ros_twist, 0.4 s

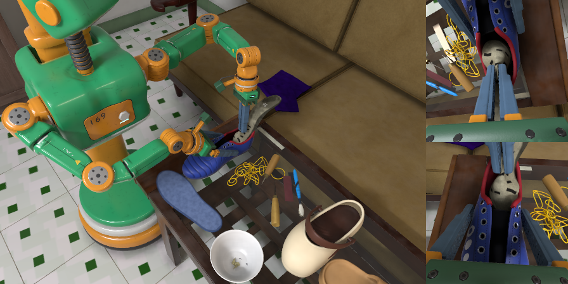R 277 285 493, 5 80 -60, 100 -7 0, 73. L 283 344 539, 20 -16 -97, -94 24 -23, 5. Camera 755 -148 1273, -50 40 -77, 61 79 1

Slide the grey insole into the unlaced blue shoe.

right_twist: {linear: {x: 0.000, y: 0.000, z: 0.000}, angular: {x: 0.00, y: 0.00, z: 0.00}}
right_gripper: {position: 0.064}
left_twist: {linear: {x: 0.001, y: -0.018, z: -0.036}, angular: {x: -0.17, y: 0.32, z: 0.26}}
left_gripper: {position: 0.000}
